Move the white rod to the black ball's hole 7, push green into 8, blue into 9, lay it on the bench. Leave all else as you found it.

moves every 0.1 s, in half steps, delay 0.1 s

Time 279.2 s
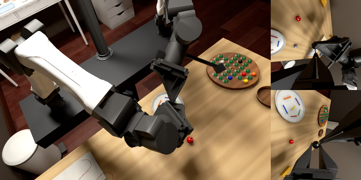C552 R511618319574554541548416525022 L505614321456558432512428431003

R459378611
R462386604549464486500 L623596527529456472500
R477416574535474490500 L591568516520468480500
R491452536517486493500 L551536505510484490500
R501482504503498498500 L517508500503496498500
R508504477493506500500 L489486495495506504500
R508510474490508500500 L485482496494508505500
R508508477 L486484495
R505500489494502499500 L498494497497504502500
R503494500497500500500 L506500498500500500500
R501492502499500498500 L508502497
R501492502
R502492499499500498500
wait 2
R492462533514490495500 L540530501508488494500
R483432565527478493500 L574556503518478487500
R468400592542468489500 L611584513526466478500
R455372615554460486500 L642606523533456471500
R448358626561456485500 L656616530537448466500
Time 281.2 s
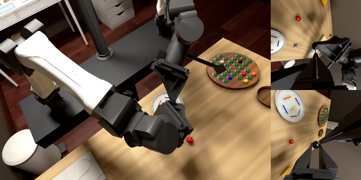C552 R511618320573553542547415525022 L506614321456558432513429431003

R445348632565452485500 L666620538539444462500
R445348632 L664620539
R446348630 L664620539
R446348630564454483500 L663620540538444460500
R450356622561456483500 L655614536536446464500
R469394590545468487500 L612582525526462474500
R490438551523482491500 L564546510513478488500
R502476513506496495500 L521510502503496498500
R511504482493506500500 L488482497495508506500
R511510477490508500500 L482478496493510507500
hold
R506500488494504499500 L495488496497504502500
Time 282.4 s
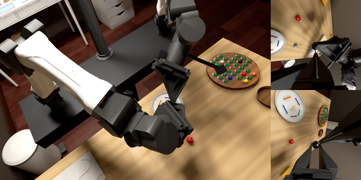C552 R511618319574554541548416525022 L505614321454557432513429431003

R505494496498500497500 L503496498498500501500
R504492499 L506498498
hold
R504492499
R504492499499500498500
hold
hold
R503492498499500498514
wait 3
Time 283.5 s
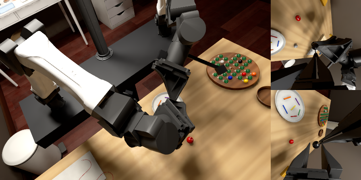C552 R511618319574554541548416525036 L505614321454557432513429431003

L506498498500500500500
R504498495502498499500 L508500497501496502500
R503502490503498500500 L510500497504488505500
R504504485504496502500 L518502501511468515500
R505504479 L529502509518442524500
R504506475 L539506513524414540500
R506506474508500504500 L550508518528390552500
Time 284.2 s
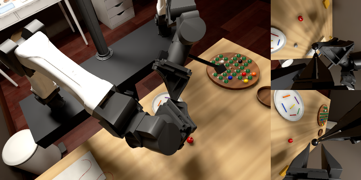C552 R512617318574554541547416526036 L506615322457558431522433429003

R511508477515504507500 L551512520526376563500
R522510486523510511500 L553516518522368568500
R538522505535516517500 L559524517513364569500
R551536522546520523500 L562534517509364570500
